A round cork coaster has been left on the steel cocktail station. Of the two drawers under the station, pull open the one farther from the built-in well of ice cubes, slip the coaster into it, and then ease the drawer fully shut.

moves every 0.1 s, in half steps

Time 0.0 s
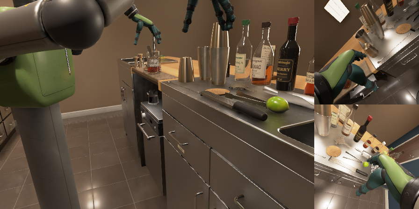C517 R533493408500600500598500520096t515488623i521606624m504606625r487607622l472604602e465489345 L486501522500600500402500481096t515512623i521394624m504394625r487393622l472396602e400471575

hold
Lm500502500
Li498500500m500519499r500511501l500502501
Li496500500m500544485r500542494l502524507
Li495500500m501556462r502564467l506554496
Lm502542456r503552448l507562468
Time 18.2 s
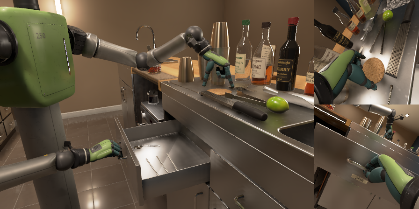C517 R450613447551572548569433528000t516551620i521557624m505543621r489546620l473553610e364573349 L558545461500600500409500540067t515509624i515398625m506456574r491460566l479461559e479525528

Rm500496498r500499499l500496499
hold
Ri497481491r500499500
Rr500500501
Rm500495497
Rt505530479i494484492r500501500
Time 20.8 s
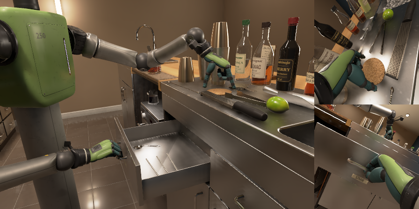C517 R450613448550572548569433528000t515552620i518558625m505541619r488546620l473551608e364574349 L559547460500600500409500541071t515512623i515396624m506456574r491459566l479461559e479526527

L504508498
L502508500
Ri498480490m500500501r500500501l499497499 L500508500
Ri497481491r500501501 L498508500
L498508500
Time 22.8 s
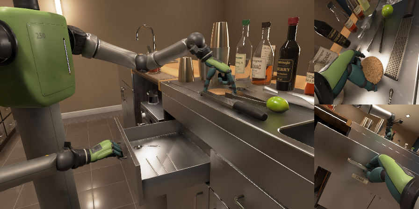C517 R450613448551572548568433529000t516553619i521557625m505541620r488546620l474551608e364574349 L559552460500600500409500540073t515512622i515393623m506456574r491459566l479461559e478528527

L500514500i500499500
Lt499500500
Rr499501500 L498514502t500499500i500501500
Lt500499500i500502501
hold
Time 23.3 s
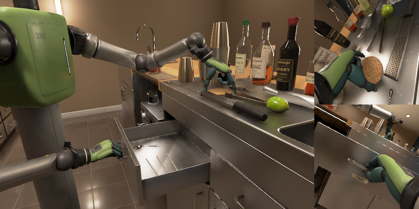C517 R450613448551572548568433529000t516553619i521557625m505541620r488545619l474551608e364574349 L559552460499600500409500540074t515513622i515392623m506456574r491459566l479461559e479528527

Lt500498500i500503501
Lt500490503i500507502
L500516502
Li500511503
Lt500488502i500511503m500500499
Lt500486503i500513504m500500497r499500497l500500497
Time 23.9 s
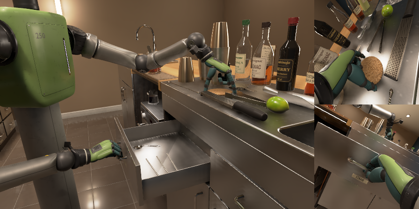C517 R450613448551572548568433529000t516553619i521557625m505541620r488545619l474551608e364574349 L559552460500600499409500541071t515511623i515396624m506456574r491459566l479461559e479528527

Ll501500497
Lm500500497
Lm500500497r500500497l501499498
hold
Lm500500497r500500497l500500498
Lm500500497r500499498l500500498
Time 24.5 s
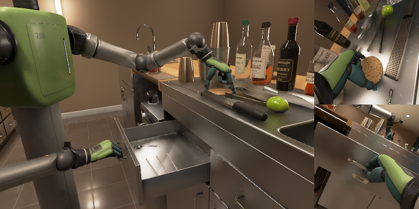C517 R450613448551572548568433529000t516553619i521557625m505541620r488545619l474551608e364574349 L560552460500600499409500541068t515510623i514398625m506456569r490460561l479460555e478528527

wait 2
L500516502
L500512502t500490502i500507502
L500508502m500500501l500500501
L500504502t500492501i500506501r500500501
L500502502m500500502
L500502500m500500502r500500502l501500501
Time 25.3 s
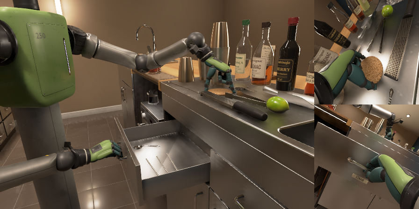C517 R450613448551572548568433529000t516553619i521557625m505541620r488545619l474551608e364574349 L559551460500600500409500541066t515509623i515399625m506456567r490459560l478460554e478528527

L500502500m500500502l501500502
Rm500502503 Li501504501
Lt500493502m500500501r500500501
Lm500500501
Rm500502502 Li500503501
L498500500m500500501
L498498500
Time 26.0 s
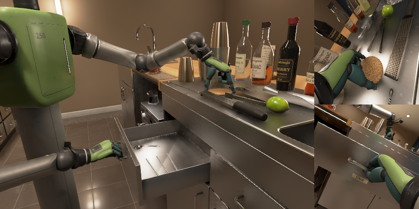C517 R450613448551572547568433529000t516553619i521557625m505541620r488545619l474551608e364574349 L559551460500600500409500540066t515508624i515398625m506456571r490459562l479460556e478528527

L500496500t500494501
L500494500i500505501r500501501
L500494500
L500492500
L500492500
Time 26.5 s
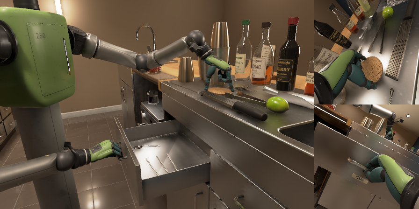C517 R450613448551572547568433529000t516553619i521557625m505541620r488545619l474551608e364574349 L559549460500600500409500540060t515506624i515405627m506456571r490460563l479460556e479527527

L500490500
L500482500
L500476500
L500484500t500499500
Lt500501500i500493498m500500504r500500503l500501503
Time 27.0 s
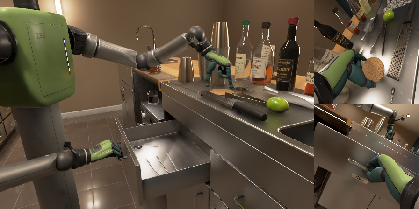C517 R450613448551572547568433529000t516553619i521557625m505541620r488545619l474551608e364574349 L559545460500600500409500540056t515502625i515407627m506456571r490460563l479460557e480525527

Lt500501500i500495498
Li500496498m500500503
R500500500500500500500
Lt500508499i500489497
Lt500509498i500488496
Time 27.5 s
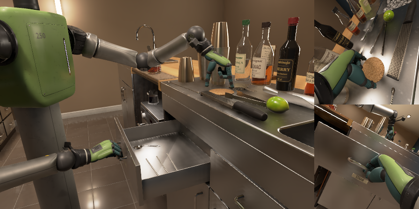C517 R450613448551572547568433530000t516553619i521557625m505541620r488545619l474551608e364574349 L559545460500600500409500540064t515508624i515402626m506456574r490460566l479461559e480525527

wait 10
Rm500503503
hold
hold
hold
L502502498
L506506496
L506508496
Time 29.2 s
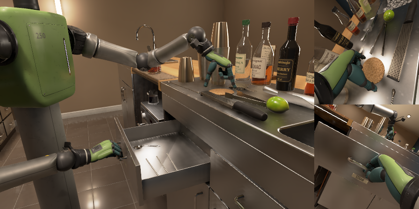C517 R450613448550572547568433530000t516554619i521557625m505541620r488545619l474551608e364574349 L560546460500600500409500540070t515513623i515399625m506456574r490460566l479461559e480526526

Rl498497499 L506508496
L506508496
L506508496
L504506496
Rl498497500 L502508498
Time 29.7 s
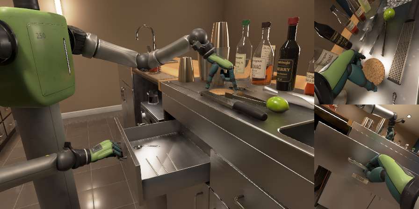C517 R450613448550572547568433530000t515554619i521557625m505540620r488545619l474550608e364574349 L562548459500600500409500541070t515513623i515399625m506456574r490460566l479461559e480526525

L500508500
L500508500
Rl499497499 L500508500
L500508500
L500508500
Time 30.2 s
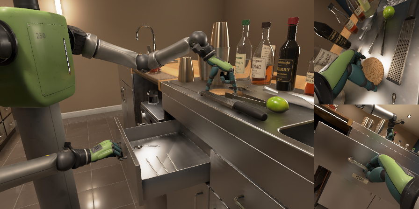C517 R450613448550572547568433531000t515554619i521557625m505540620r488545619l473551609e364574349 L562551459500600500409500540070t515513623i515399625m506456574r490460566l479461559e480527525

L500508500
L500510500
L500510500i500495498
R500500500500500500500 L500500500i500494498
hold
